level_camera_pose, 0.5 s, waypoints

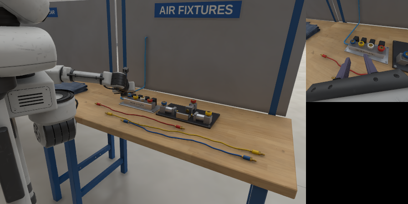R -134 357 1097, 7 52 85, 99 -11 -1, 40. Camera 490, 1 35 94, 100 -2 0
R467589524507552585599489499040

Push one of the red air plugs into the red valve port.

R437596544464566566584493554040
